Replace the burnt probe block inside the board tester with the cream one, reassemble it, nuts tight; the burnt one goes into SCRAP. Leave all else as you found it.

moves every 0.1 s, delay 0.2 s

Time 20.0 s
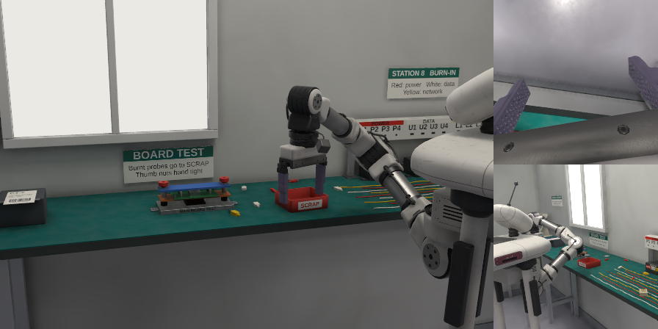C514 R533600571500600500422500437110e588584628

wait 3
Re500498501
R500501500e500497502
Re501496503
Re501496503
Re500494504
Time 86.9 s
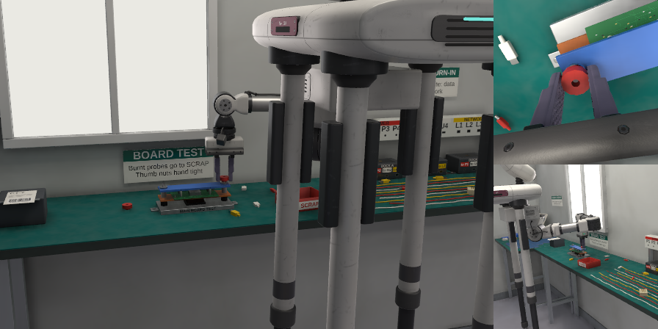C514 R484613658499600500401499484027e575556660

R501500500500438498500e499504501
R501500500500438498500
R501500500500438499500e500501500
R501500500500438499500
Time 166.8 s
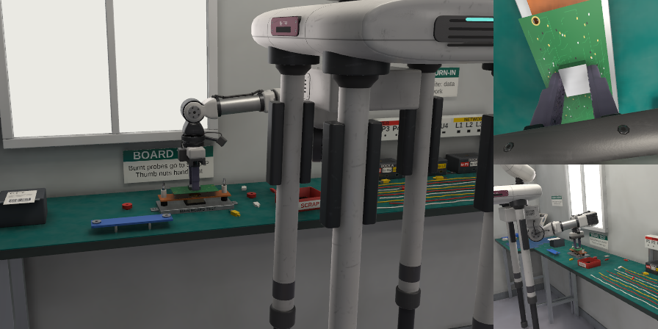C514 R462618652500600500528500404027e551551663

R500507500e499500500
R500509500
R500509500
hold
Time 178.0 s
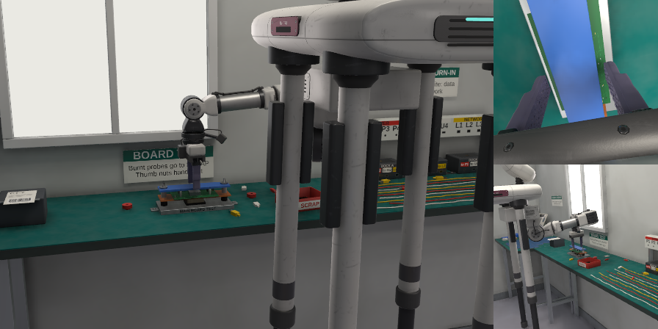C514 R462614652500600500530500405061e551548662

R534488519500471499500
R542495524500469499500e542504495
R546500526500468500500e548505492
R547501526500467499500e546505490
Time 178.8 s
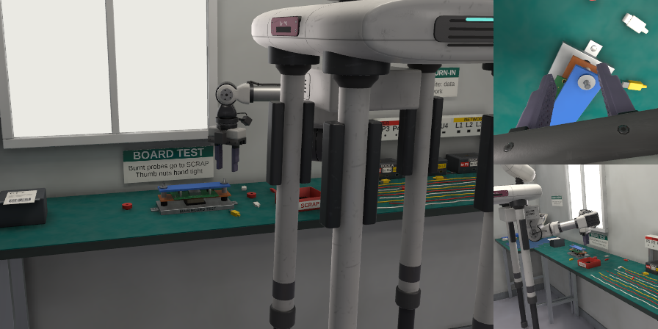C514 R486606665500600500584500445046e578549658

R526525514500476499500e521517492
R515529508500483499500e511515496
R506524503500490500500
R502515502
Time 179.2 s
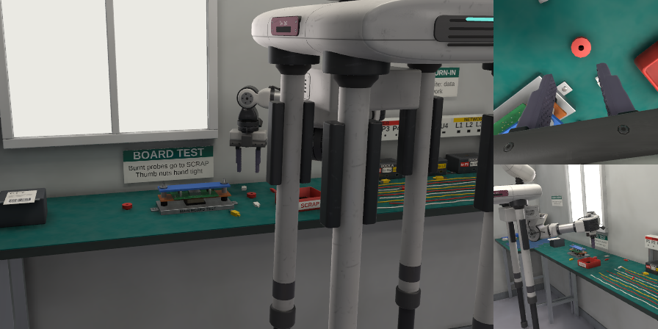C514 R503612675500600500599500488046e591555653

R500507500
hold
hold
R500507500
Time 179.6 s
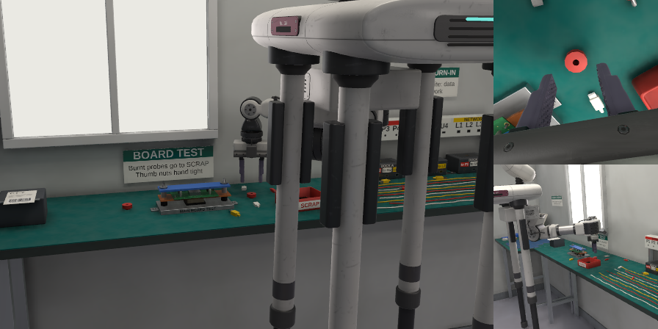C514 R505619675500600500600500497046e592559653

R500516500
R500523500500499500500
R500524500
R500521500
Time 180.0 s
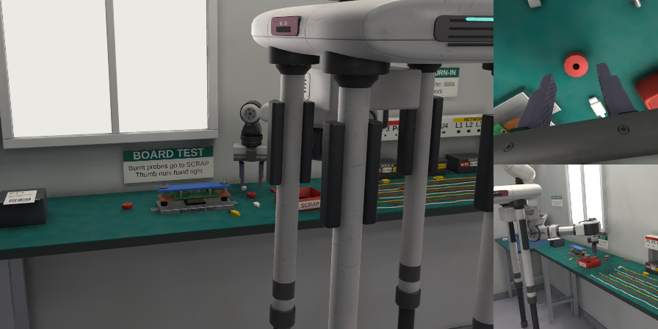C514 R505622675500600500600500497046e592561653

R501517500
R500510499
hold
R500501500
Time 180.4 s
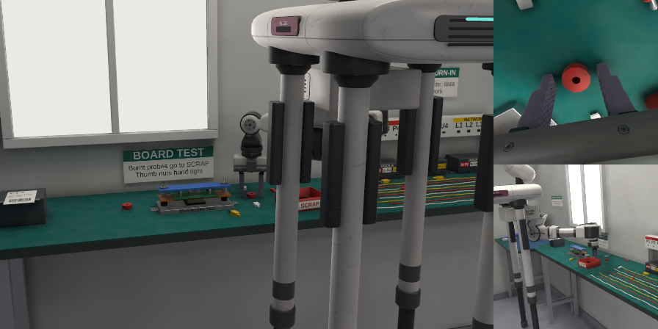C514 R505631675500600500600500498046e592566653

R500500500500500500460
R500500500500500500460
R500500500500500500460
Re499495501
hold
R500499500500500500467
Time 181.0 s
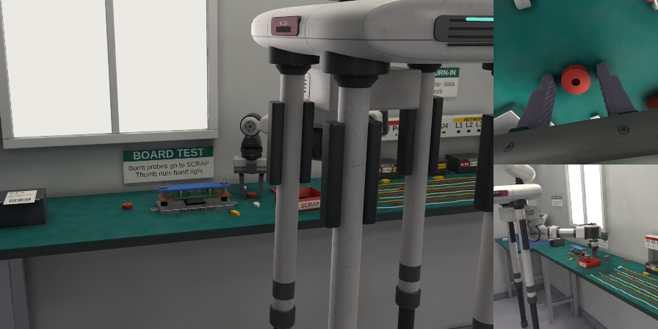C514 R505631675500600500600500498040e592566653

R500499500
hold
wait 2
R500494500
R500487500500498500500
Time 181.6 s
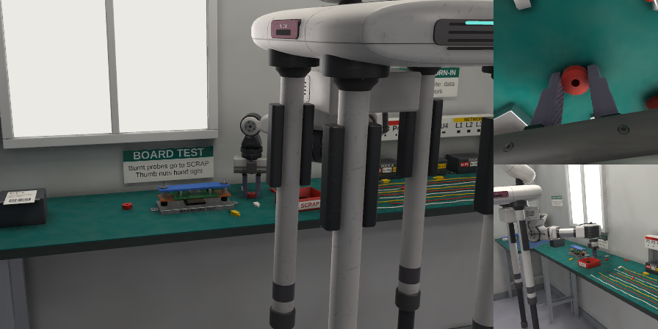C514 R505631675500600500600500498027e592565653

R498477498500492500500
R494470495500483499500
R486463489500471499500e491480504
R479461483500461500500e485480506
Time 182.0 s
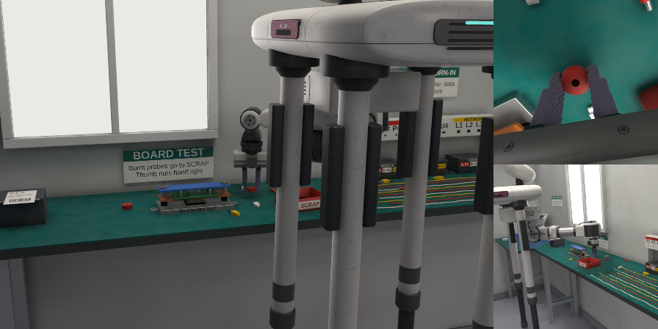C514 R505627675500600500600500502027e592563653

R473465477499454500500e478485509
R470471475499452500500e475490510
R469476474499452500500e473492510
R471481475500454500500e473495509
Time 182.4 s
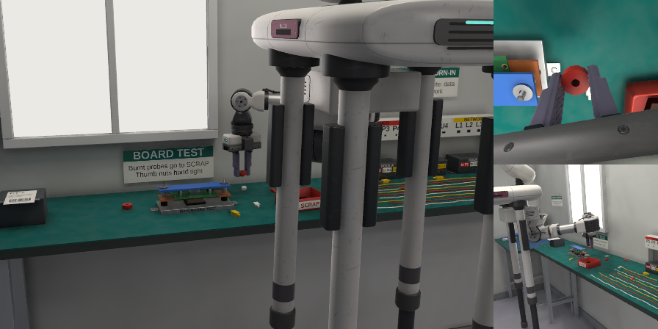C514 R496610668500600500583500556027e586556655

R478492481500460500500e477502508
R485505487500468500500e484508506
R492514493500480500500e494508503
R497515497500489500500e498507501
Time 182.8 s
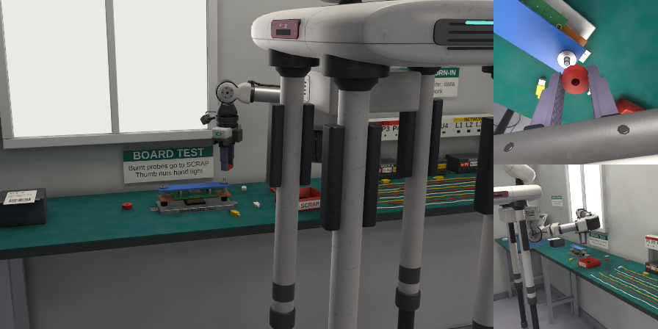C514 R485605659500600500537500593027e576554659

R500509499e501504500
R500503500e501502500
Re501500500
hold
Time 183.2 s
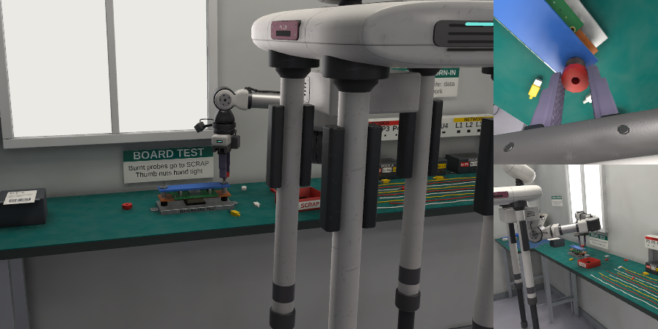C514 R484609658500600500523500597027e574557660

hold
R500504500
R500507500
R500509500
R500508500
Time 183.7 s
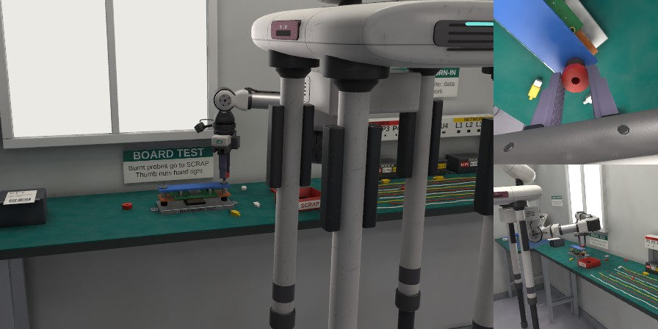C514 R484610658500600500523500597027e574557660

R500505500
hold
hold
R500501500
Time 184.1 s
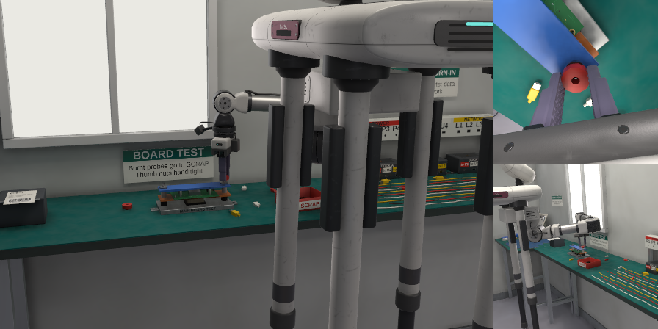C514 R484612658500600500523500597027e574558660

R500497500
R500494500
R500491500
R500490500
hold
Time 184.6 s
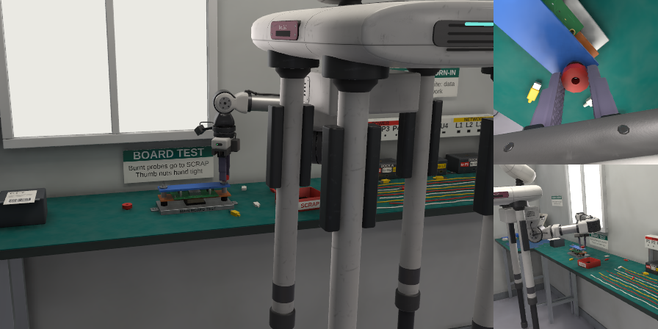C514 R484612658500600500523500597027e574558660

hold
hold
hold
hold
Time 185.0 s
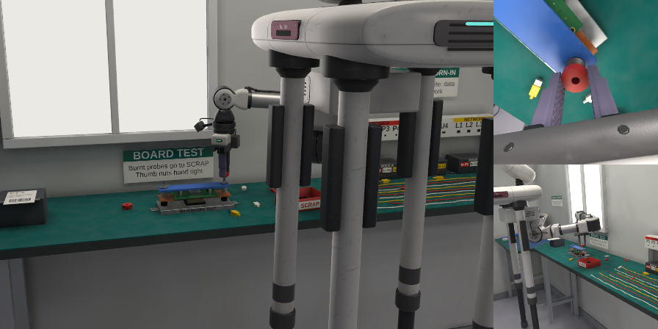C514 R484609658500600500523500597027e574557660

R501503499
R501507499
R501509500
R501510500
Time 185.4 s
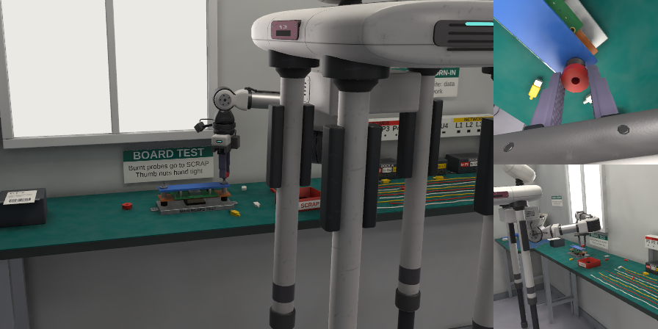C514 R484609658500600500523500597027e574557660

hold
hold
R501504500500524500500e499498500
R501504500500549500500e502493499
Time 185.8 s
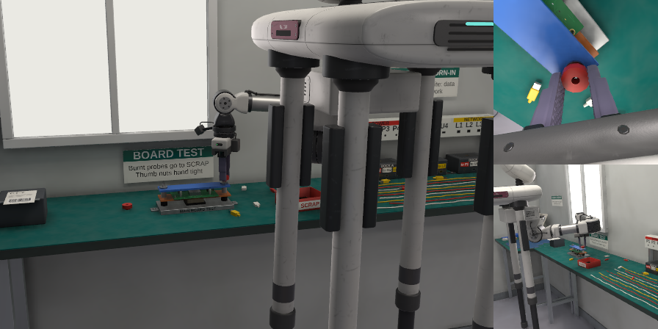C514 R484612658500600500523500597027e574559660

R501504500500563500500e502492499
R501504500500564500500e502494499
R501504500500564500500e502493499
R501504500500565500500e502493499
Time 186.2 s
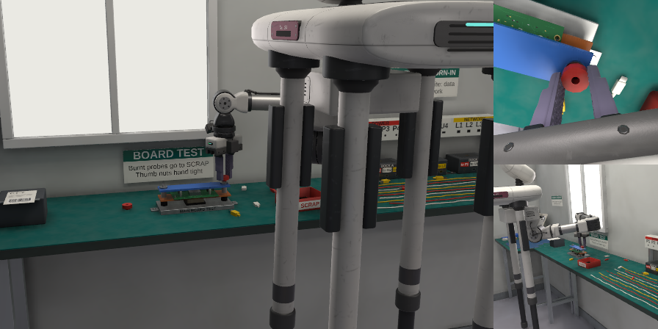C514 R484612658500600500576500565027e574557660

R502504500500565500500e502494499
R502504500500565500500e502494499
R502504500500565501500e502492498
R502504500500565500500e503491498
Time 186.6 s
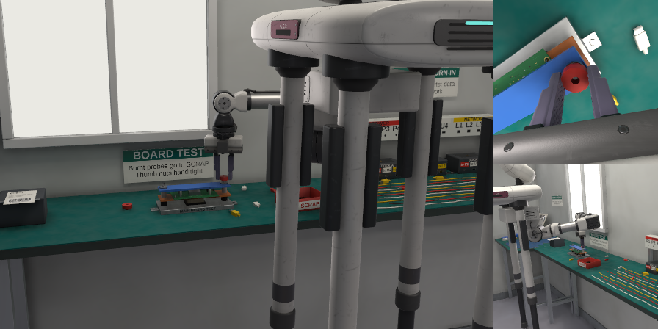C514 R484612658500600500599500483027e574553659

R502504500500565500500e502491498
R502504500500564500500e502491498
R502504500500564500500e502490498
R503504500500565500500e501491498
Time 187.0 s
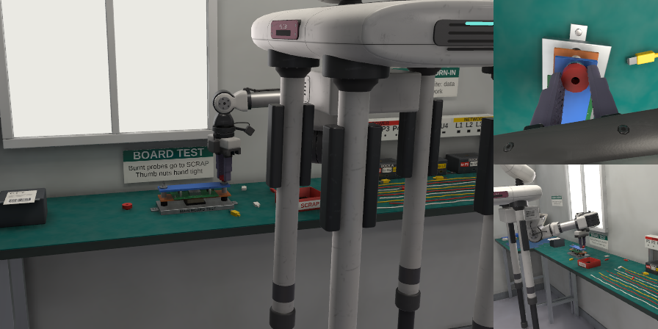C514 R484612658500600500549500413027e574550659

R503504500500565500500e500491498
R503504500500565500500e501489497
R503504499500565500500e500488497
R502503499500565500500e500488497
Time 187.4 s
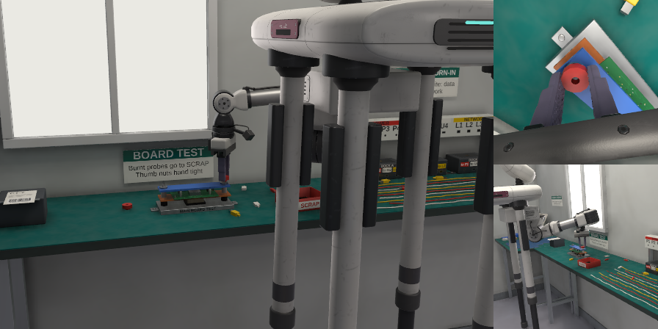C514 R484612658500600500465500406027e574545658

R502503499500564500500e499485496
R502503499500564500500
R502503499500564500500
R502503499500565500500e502501500
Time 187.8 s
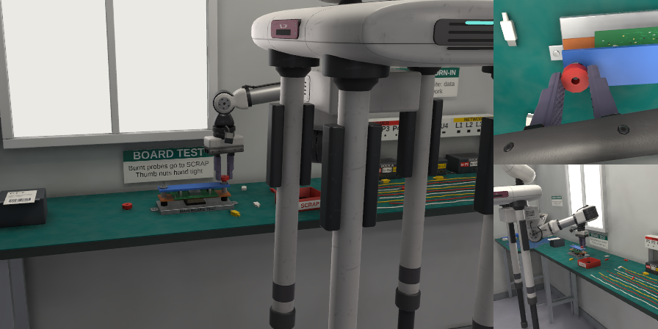C514 R484612658500600500405500468027e573540657

R502503499500565501500
R501503499500565501500
R501503499501564501500e498487496
R501503499500560500511
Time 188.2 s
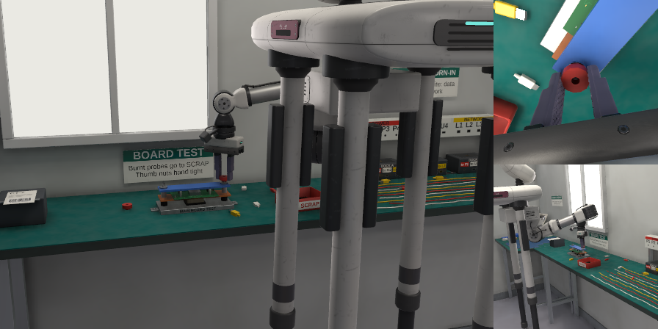C514 R484612658500600500415500553027e573538656

R501503499500540500500
R501503499500518500500
hold
hold
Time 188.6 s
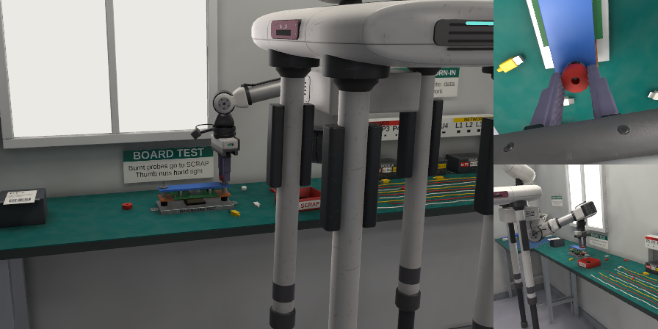C514 R484612658500600500466500594027e572534655

hold
R500500500501496500500
R500500500500477500500e501503501
R500500500500455500500
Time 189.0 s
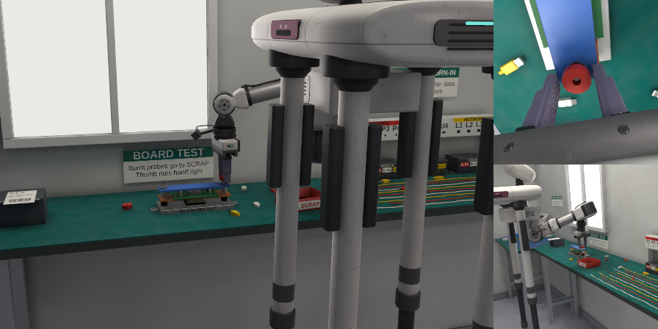C514 R484613658500600500467500595038e572534655

R500500501500442500500e503514504
R499500500500439500500
R500500500500439499500e501513504
R500500500500439499500
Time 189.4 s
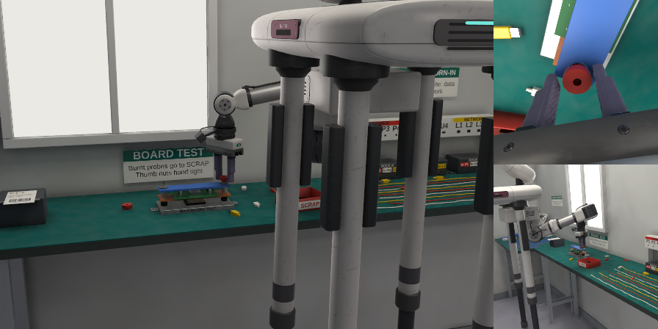C514 R484613658500600500419500559038e573537656

R500500500500439499500e501512503
R499500500500439499500
R500500500500439499500e501510502
R500500500499438499500
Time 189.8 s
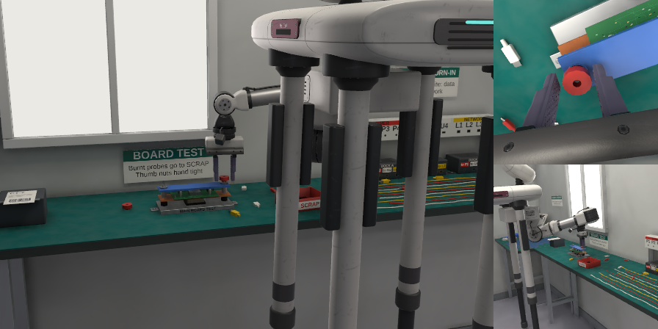C514 R484613658500600500402500479038e574543657

R500500500499438499500e502510502
R499500500500439500500
R499500500500439500500e500510502
R500500500500439499500
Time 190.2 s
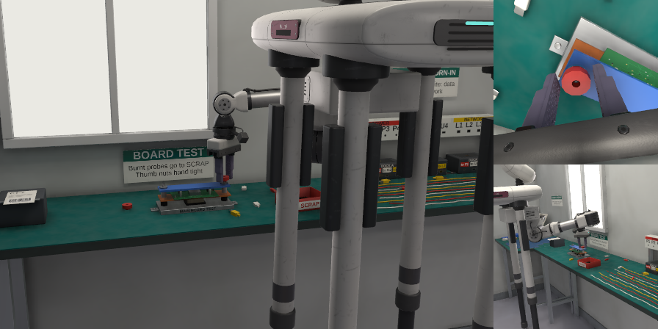C514 R484613658500600500443500418038e574548658

R500500500500439499500e498509502
R500501500500439499500
R500500500500439500500e499508501
R500500500500439500500
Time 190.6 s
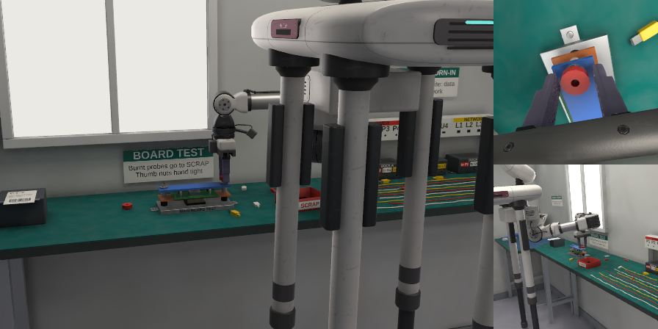C514 R484613658500600500533500406038e574552659

R500500500500438500500e501504500
R500501500500438499500
R500500500500439499500
R500500500500439499500e500508501
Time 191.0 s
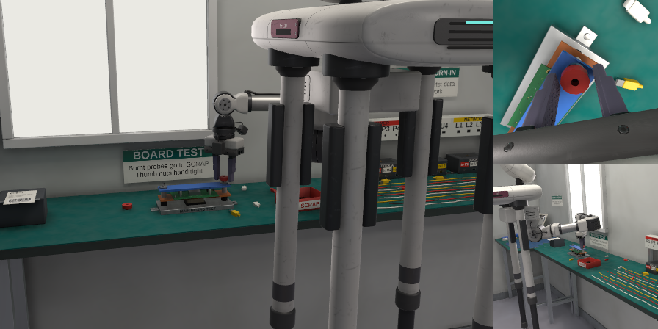C514 R484613658500600500593500463038e574556660

R500500500500439500500
R500500500500439500500e501504500
R500500500499439499500
R501500500500442499462
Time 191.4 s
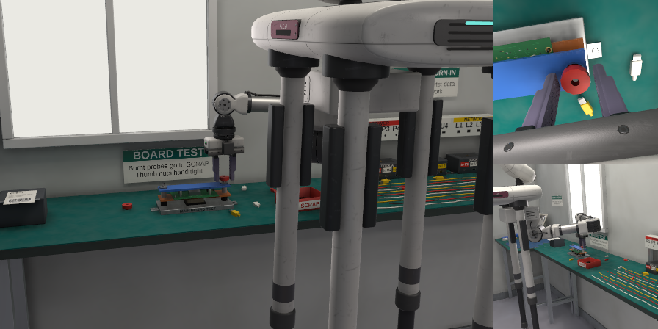C514 R484613658500600500590500544038e574558660

R500501500500462500500e501503500
R500500500500484500500
hold
hold
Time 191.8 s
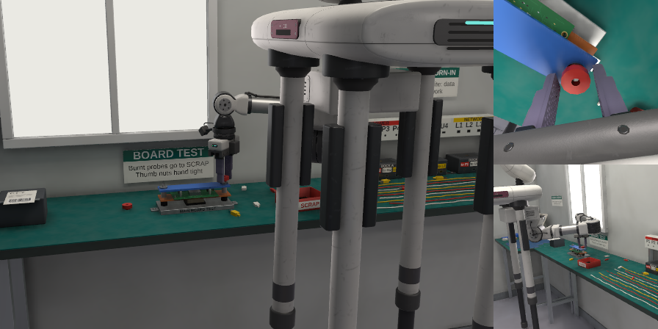C514 R484613658500600500545500589035e574561660

hold
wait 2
R500500500500524500500
R500500500500547500500e499498500
R500500500500560501500e501493499
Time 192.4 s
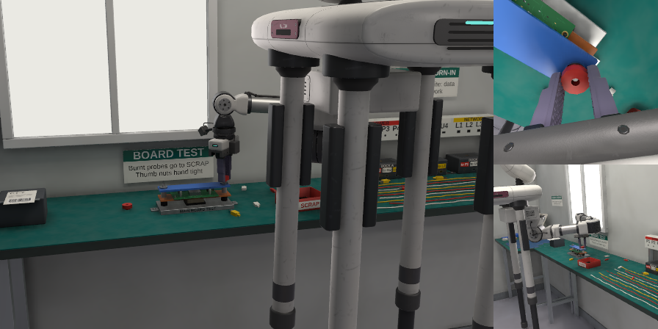C514 R484613658500600500545500589027e574560660

R500500500501561501500
R500500500501561500500
R500500500500561500500e500495500
R500500500501561501500
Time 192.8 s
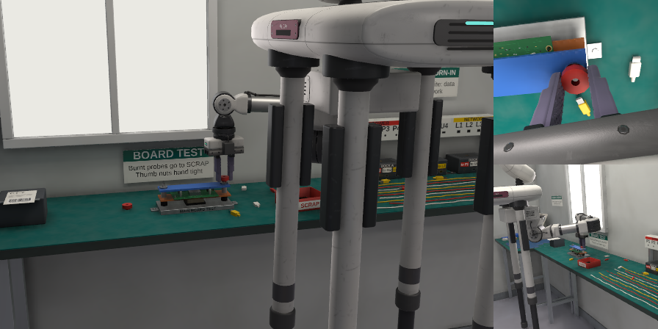C514 R484613658500600500596500528027e574558660

R500500500501562501500e500491499
R501500500501562501500e501490498
R501500500500561501500
R501500500500561501500e501491498
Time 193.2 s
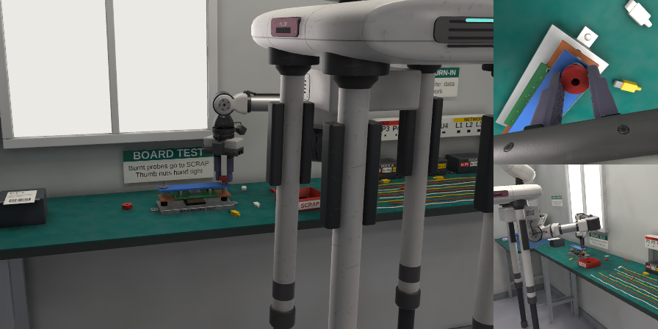C514 R484613658500600500585500447027e574556660

R501500500501561501500
R501500500501562500500e502488498
R501500500501562500500
R501500500501561500500e502488498
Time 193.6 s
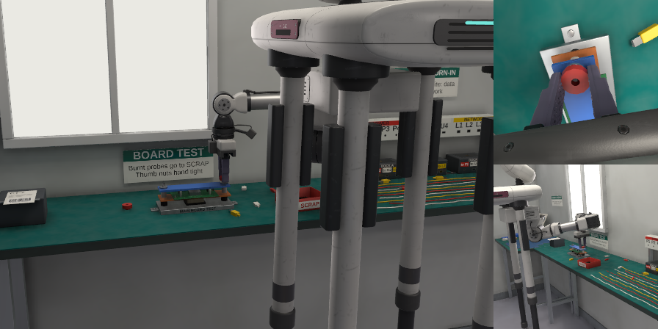C514 R484613658500600500517500401027e574552659

R501500499501561500500
R501500499501561500500e501488498
R501500499501561500500
R501500499501561500500e500486497
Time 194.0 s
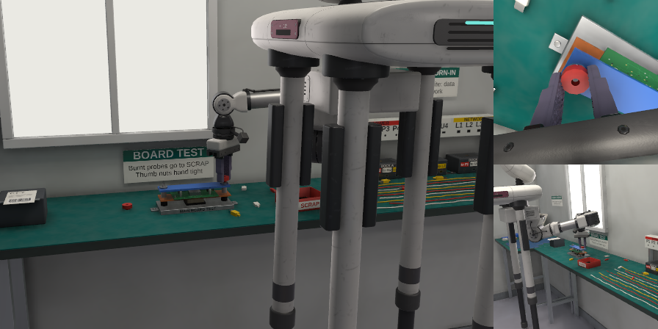C514 R484613658500600500437500422027e574548659

R501500499501561501500
R501500499501561501500e499485496
R500500499500561501500
R500500499500561501500e498484496
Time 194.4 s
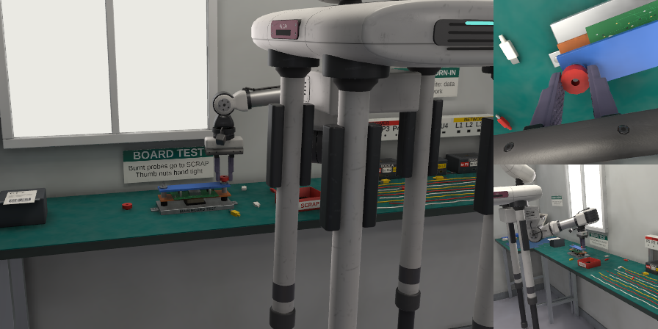C514 R484613658500600500401500485027e573544658

R500500499500561501500
R500499499501561501500e498483495
R500499499501558501511
R499499499501538501500
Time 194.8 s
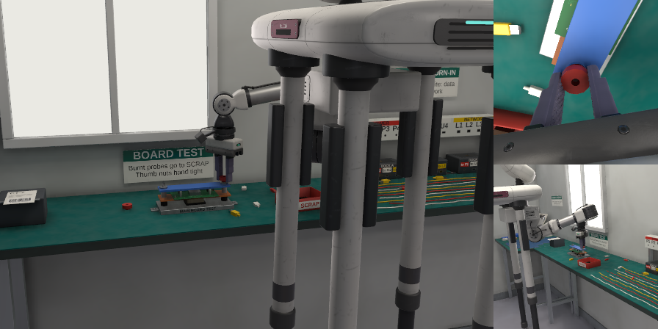C514 R484613658500600499430501571027e573538656

R499499499501516501500
hold
R500500501500496500500
R500500501500477500500e501504501
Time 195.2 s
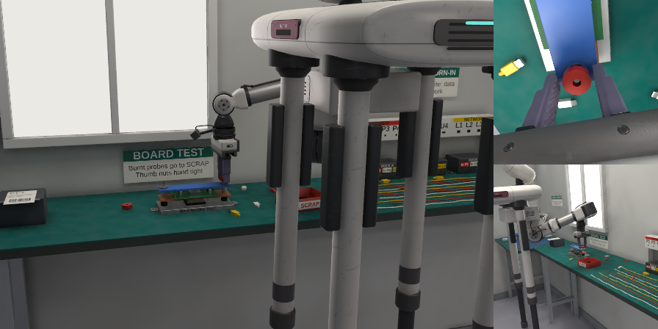C514 R484613658500600500467500594038e572535655

R500500500500455500500
R501500500500442500500e503512503
R500501500500439499500
R500501500500439499500
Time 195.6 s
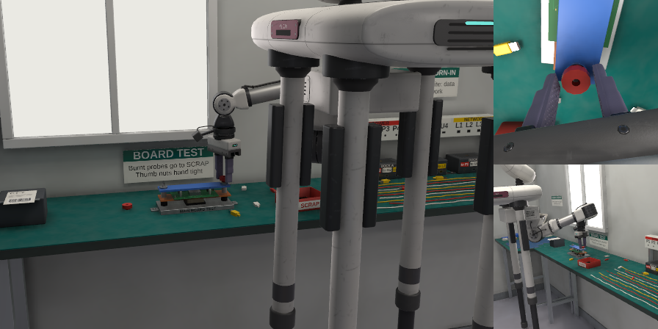C514 R484613658500600500433500574038e573537656

R500500500500438499500e501515504
R501500500500439499500
R500500500500439499500e502509502
R500501500499439499500
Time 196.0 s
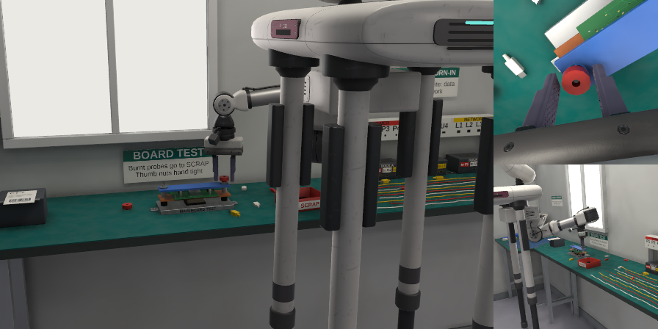C514 R484613658500600500400500510038e574543657

R500500500499438499500e501510502
R500500500500439500500
R500500500500439500500e500511502
R500500500500439499500
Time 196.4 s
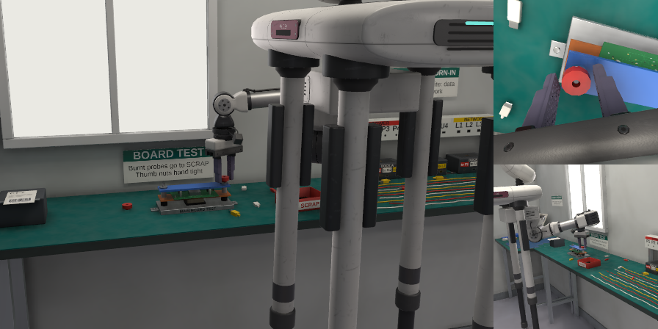C514 R484613658500600500435500424038e574547658

R500500500500439499500e498509502
R500500500500439499500e500506501
R500500500500438500500
R500500500500438500500e499509501
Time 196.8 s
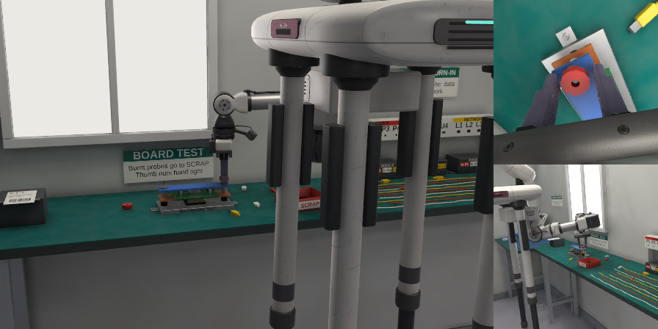C514 R484613658500600500502500400038e574552659

R500500500500439499500
R500500500500439499500e499506501
R500501500500439499500
R500500500499439499500e500507501
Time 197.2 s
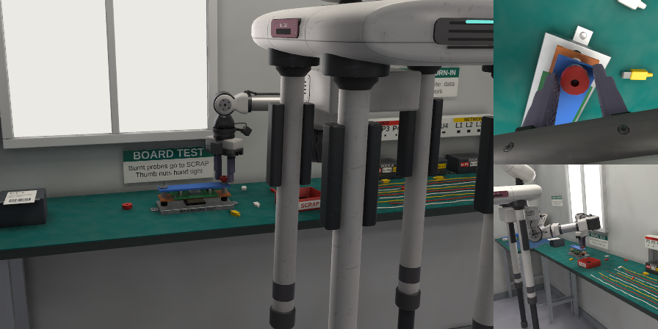C514 R484613658500600500583500444038e574555660

R500500500499439500500
R500500500500439500500e500504500
R500501500500439500500
R500500500500438499500e500502500
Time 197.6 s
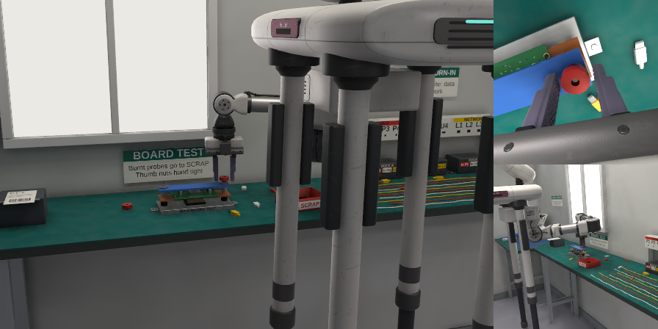C514 R484613658500600499597500525038e574558660

R500500500500442499462
R500500500500462500500
hold
hold
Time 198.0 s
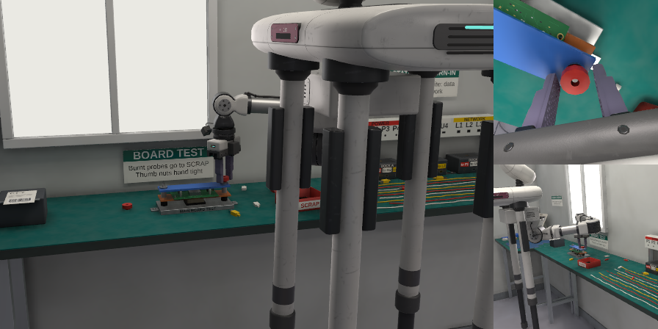C514 R484613658500600500549500587038e574560660

R500500500500500500500
hold
hold
hold
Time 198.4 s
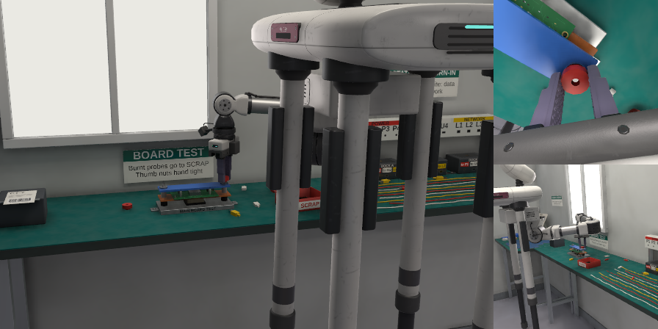C514 R484613658500600500544500590027e574561660

R500500500500523500500
R500500500500547500500e499496500
R500500500500560500500e500491499
R500500500501561500500
R500500500501561500500e502492499
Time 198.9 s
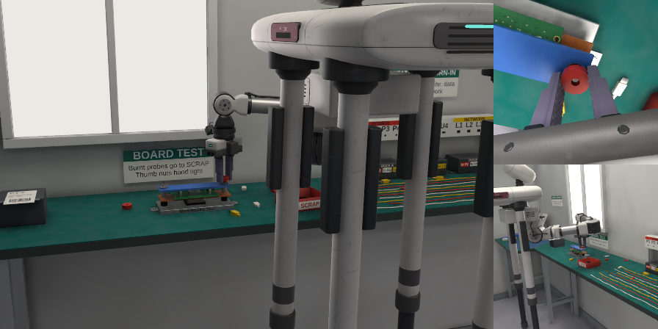C514 R484613658500600500576500565027e574561660

R500500500501562501500
R500500500501562501500e501491499
R500500500501561501500
R501500500500561501500e501489498
